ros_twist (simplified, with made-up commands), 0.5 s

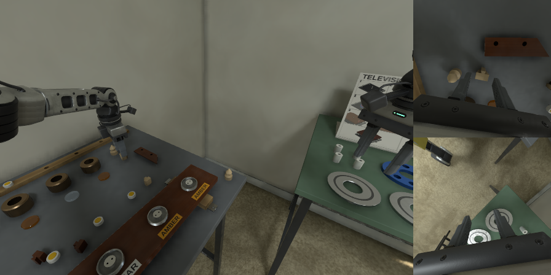R 520 -169 1011, 1 0 -100, 71 70 1, 48. L 478 549 844, 0 0 -100, -39 -92 0, 45. Base. Head 24 33. Camera 121 36 1247, 77 34 -54, 41 -91 0

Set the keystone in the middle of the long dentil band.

right_twist: {linear: {x: 0.000, y: 0.000, z: 0.000}, angular: {x: 0.00, y: 0.00, z: 0.00}}
right_gripper: {position: 0.048}
left_twist: {linear: {x: -0.002, y: 0.002, z: -0.043}, angular: {x: 0.00, y: 0.00, z: 0.00}}
left_gripper: {position: 0.045}
cmd_vel: {linear: {x: 0.000, y: 0.000}, angular: {z: 0.000}}
head: {pan: 0.00, tilt: 0.00}
